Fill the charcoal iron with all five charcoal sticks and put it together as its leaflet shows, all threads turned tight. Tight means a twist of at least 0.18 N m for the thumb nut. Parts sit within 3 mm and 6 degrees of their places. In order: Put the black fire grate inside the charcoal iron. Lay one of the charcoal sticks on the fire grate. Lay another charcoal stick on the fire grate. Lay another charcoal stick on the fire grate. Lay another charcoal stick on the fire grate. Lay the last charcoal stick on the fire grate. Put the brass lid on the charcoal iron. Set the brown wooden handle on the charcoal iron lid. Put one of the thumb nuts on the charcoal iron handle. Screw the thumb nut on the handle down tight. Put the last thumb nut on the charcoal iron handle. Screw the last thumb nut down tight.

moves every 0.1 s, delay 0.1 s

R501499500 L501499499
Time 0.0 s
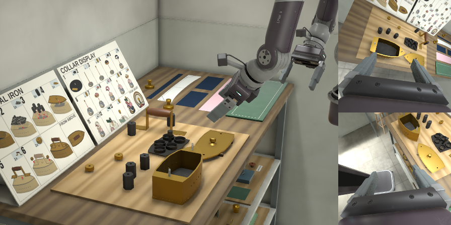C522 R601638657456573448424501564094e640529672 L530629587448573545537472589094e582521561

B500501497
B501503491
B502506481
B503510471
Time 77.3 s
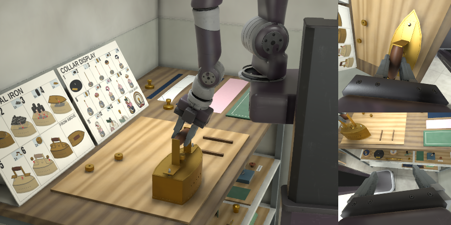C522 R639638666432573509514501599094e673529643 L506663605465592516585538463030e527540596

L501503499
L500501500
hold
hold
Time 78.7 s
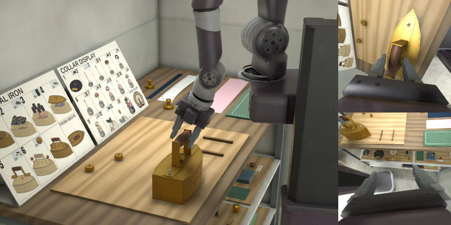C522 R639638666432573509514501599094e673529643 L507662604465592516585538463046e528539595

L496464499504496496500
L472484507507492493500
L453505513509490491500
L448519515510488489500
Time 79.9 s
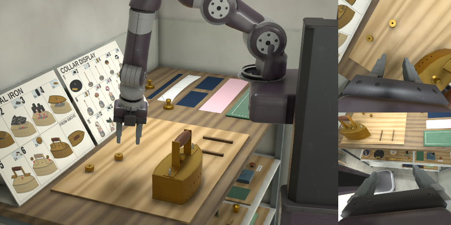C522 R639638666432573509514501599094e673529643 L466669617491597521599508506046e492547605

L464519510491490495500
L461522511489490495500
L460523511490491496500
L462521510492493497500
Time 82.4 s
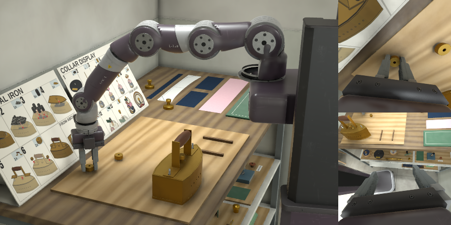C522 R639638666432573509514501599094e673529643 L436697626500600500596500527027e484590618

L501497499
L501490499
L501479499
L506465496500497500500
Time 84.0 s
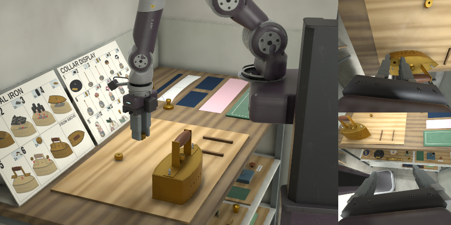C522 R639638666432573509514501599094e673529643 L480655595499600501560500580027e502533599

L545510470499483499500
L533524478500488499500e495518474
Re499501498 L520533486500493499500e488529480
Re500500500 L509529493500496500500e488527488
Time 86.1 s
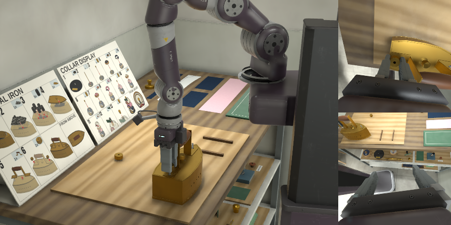C522 R639638666432573509514501599094e673529643 L498674584500600500540500592027e498547584

L501503499
hold
L501499500
hold
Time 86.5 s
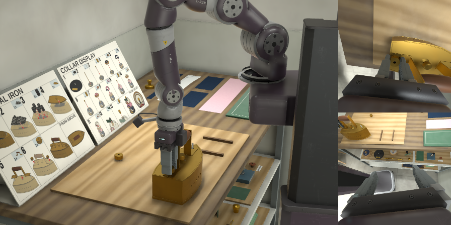C522 R639638666432573509514501599094e673529643 L498676583500600500540500592026e497549583

hold
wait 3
L500499500500514500500
L500499500500528500500
L500499500500540501500
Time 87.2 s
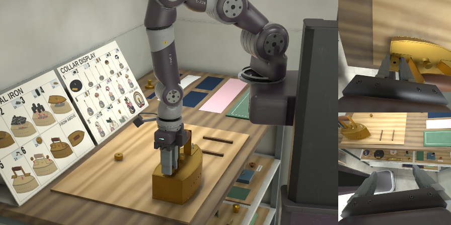C522 R639638666432573509514501599094e673529643 L498676583500600500547500588026e497549583

L500499500501549501500
L501499500501552500500
L501499500500553500500
L501499500501553500500
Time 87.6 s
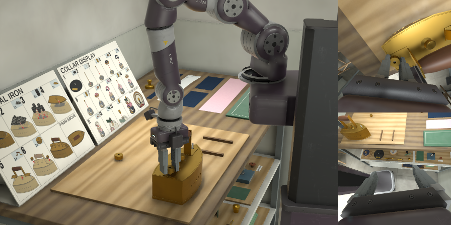C522 R639638666432573509514501599094e673529643 L498676583500600500592500538026e497549583

L501499500501552500500
L501499499501552500500
L501499499500553500500
L501499499500553500500
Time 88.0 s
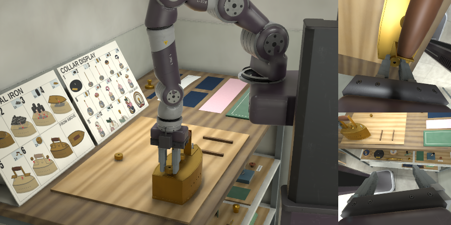C522 R639638666432573509514501599094e673529643 L498676583500600500592500461026e498549583

L501499500501553500500
L501499500501553500500
L501499499501553500500
L500499499501553500500
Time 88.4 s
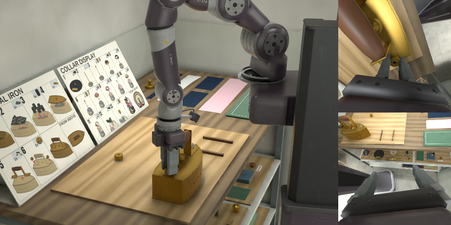C522 R639638666432573509514501599094e673529643 L498676583500600500536500407026e498549583

L500499499501553500500
Re500501500 L500499499501553500500e497500498
L500499499501553500500
L500499499501553500500
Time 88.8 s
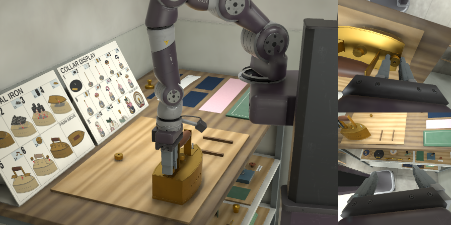C522 R639638666432573509514501599094e673529643 L498676583501600500458500409026e497549583

L500499499501554500500
L500499499501553500500
L500499499501552500500
L500499499501553500500
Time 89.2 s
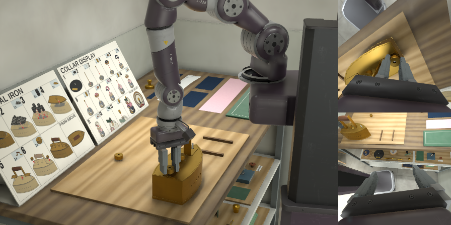C522 R639638666432573509514501599094e673529643 L498676583500600500405500467026e497549583

L500500499501553500500
L500500500501553500500
L500500500500552500500
L500500500501544500500
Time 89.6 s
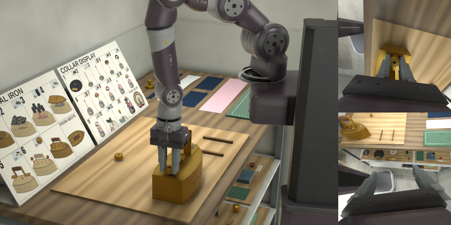C522 R639638666432573509514501599094e673529643 L498676583501600500411501545026e497549583

L500500500501534500500
L500500500500519501500
L500500500500506501500
hold
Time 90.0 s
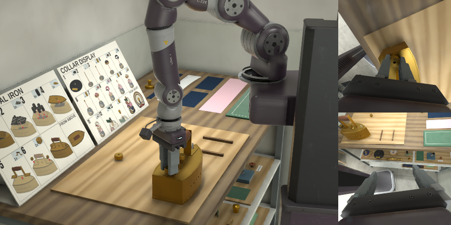C522 R639638666432573509514501599094e673529643 L498676583501600500444501583026e497549584

hold
L500500500500487500510
L500500500500472500508
L500500500500459500500
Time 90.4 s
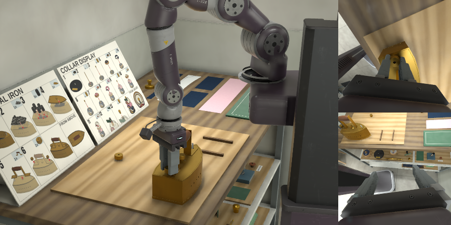C522 R639638666432573509514501599094e673529643 L498676583501600500439501579028e497549584

L501499500499451500500
L502499499499447500500
Re500501500 L501499499500446500500e498500498
L501499500500447500500
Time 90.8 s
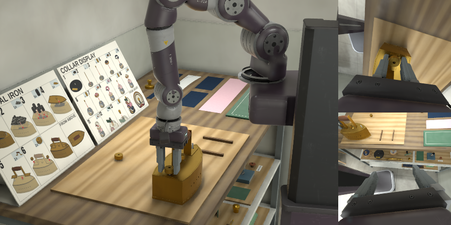C522 R639638666432573509514501599094e673529643 L498676583501600500402501521034e498549584

L501499500499447500500
L501499500499447500500
L501499500500447500500
L501499500500447500500
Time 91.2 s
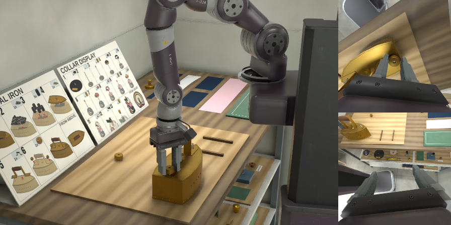C522 R639638666432573509514501599094e673529643 L498676583501600500417500444034e497549583

L501499500499447500500
L501500500499447500500
L500500500500447500500
L500499500500446500500
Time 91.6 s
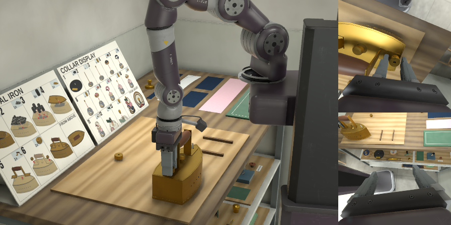C522 R639638666432573509514501599094e673529643 L498676583500600500483500401034e497549584

L501499500500446500500
L501499500500447500500
L501499499500447500500
L501499499499447500500
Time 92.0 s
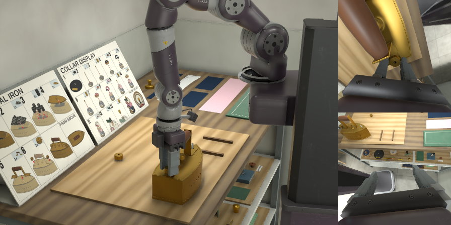C522 R639638666432573509514501599094e673529643 L498676583500600500560500420034e498549583

L501499500499446500500
Re500500499 L501499500500447500500e497500499
L501500500500447500500
L501500500499447500500
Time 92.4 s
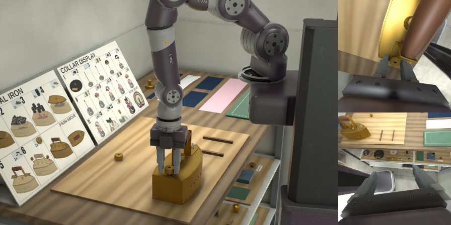C522 R639638666432573509514501599094e673529642 L498676583500600500599500487034e497549583

L500499500499447500500
L500499500500447500500
L501499500500446500500
L501499500499446500500
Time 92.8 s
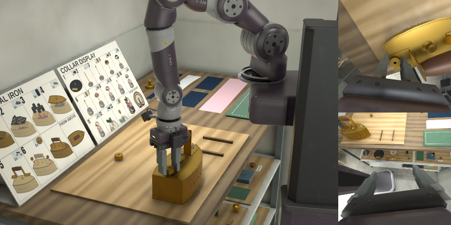C522 R639638666432573509514501599094e673529642 L498676583500600500578500563034e497549583

L501499499499448500500
L501499500499456500500
L501499500499466500500
L501500500500481500500
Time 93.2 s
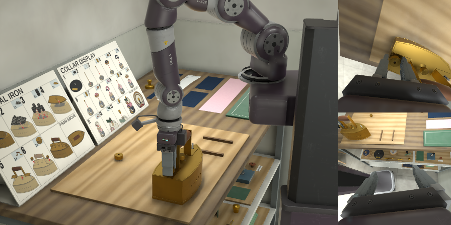C522 R639638666432573509514501599094e673529642 L498676583500600500513500599034e497549583

hold
L501499500500499500500
hold
hold
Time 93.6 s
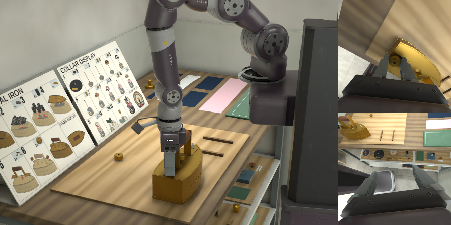C522 R639638666432573509514501599094e673529642 L498676583501600500496500600034e497549583

hold
hold
hold
L501500500
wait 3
L501499500500514501482
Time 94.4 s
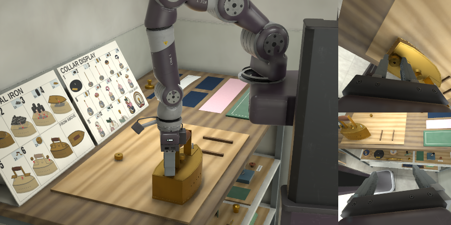C522 R639638666432573509514501599094e673529642 L498676583501600500496500600034e497549584

L501499500500529501500
L501499500501541500500
L501499500501549500500
L501499500500552500500
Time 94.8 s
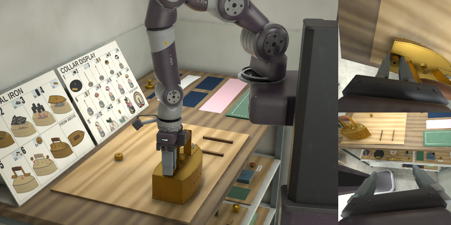C522 R639638666432573509514501599094e673529642 L498676583500600500534500594026e498549583

L501499500501553500500
Re500500499 L501499500501553500500e497500497
L501499500501554500500
L501499500501554500500
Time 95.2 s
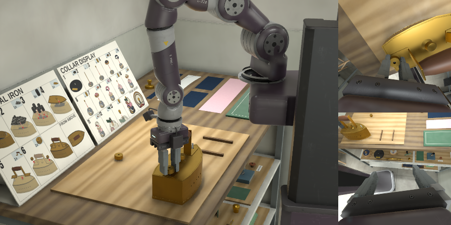C522 R639638666432573509514501599094e673529642 L498676584500600500591500542026e497549583

L501499500501553500500
L501499500501553500500
L501499500501553500500
L500499500501553500500
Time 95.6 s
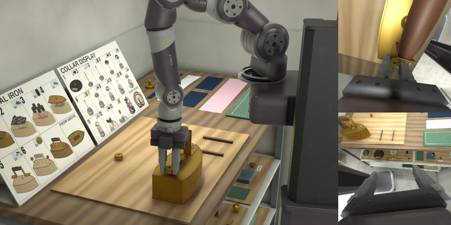C522 R639638666432573509514501599094e673529642 L498676584500600500593500463026e497549583

L500499500501553500500
L500499500501554500500
L500499500501553500500
L500499500501554500500
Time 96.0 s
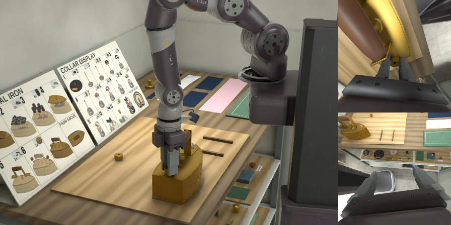C522 R639638666432573509514501599094e673529642 L498676583501600500538500407026e497549583

L500499500501554500500
L500499500501554500500
L500499500501553500500
L500500500502553500500
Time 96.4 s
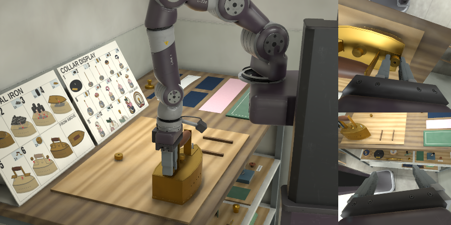C522 R639638666432573509514501599094e673529642 L498676583500600499459499409026e497549584

L500500501502553500500
L500500500501554500500
Re500500499 L500500501500554500500e497500499
L501500501501554500500
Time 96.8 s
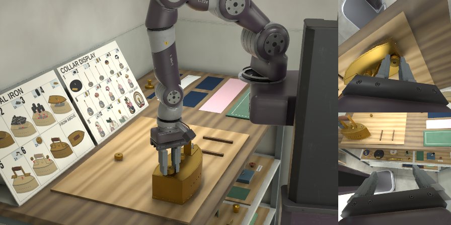C522 R639638666432573509514501599094e673529642 L498676583500600500406500467026e498550583

L501500501501553499500
L501500501500553500500
L501500501501552500500
L501500501501544500500
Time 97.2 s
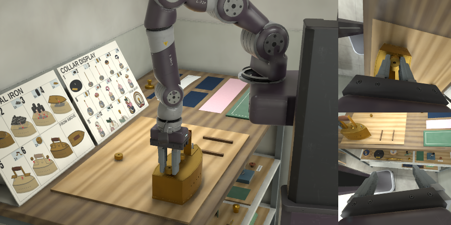C522 R639638666432573509514501599094e673529642 L498676583500600499411500546026e497550583

L501500500500534500500
L501500500500519500500
L501499500501506500500
hold
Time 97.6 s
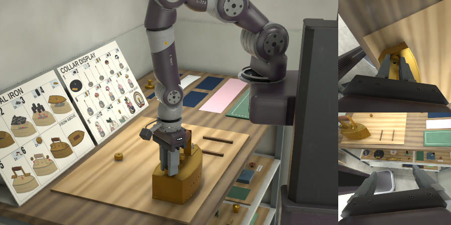C522 R639638666432573509514501599094e673529642 L498676583500600499445501583026e497550583

hold
L501499500500486500510
L501499500500471500508
L501500500500460500500
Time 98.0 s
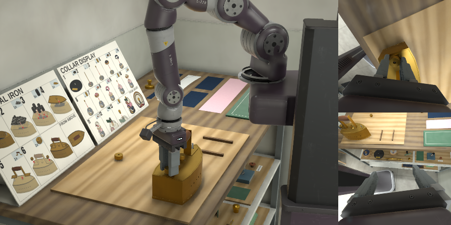C522 R639638666432573509514501599094e673529642 L498676583500600499439501579036e497550584

L501500500500451500500
L501499500500447500500
L501499500500447500500
L501499500499446500500
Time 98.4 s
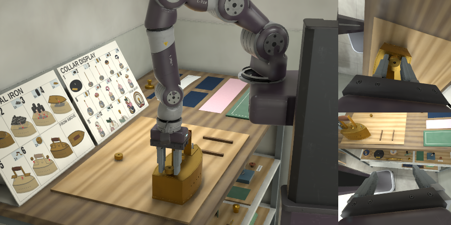C522 R639638666432573509514501599094e673529642 L498677583500600500402500522034e497550583

L501499500499446499500
L500499500500447500500
L500499500500446500500
L501499500500447500500
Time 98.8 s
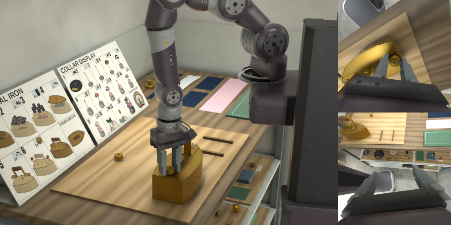C522 R639638666432573509514501599094e673529642 L498676584500600500417500444034e498550584

L502500500500447500500
L501500500499446500500
L501499500499446499500
L501499500500447500500
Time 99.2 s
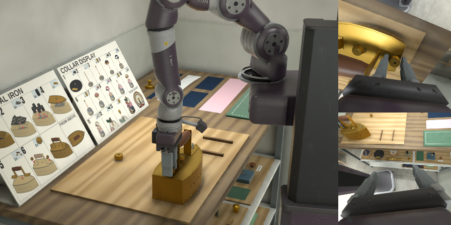C522 R639638666432573509514501599094e673529642 L498677584500600500483500401034e498550584

L500499500500447500500
L500499499500446500500
L501499499499446500500
Re500500499 L501499500499446500500e496500499
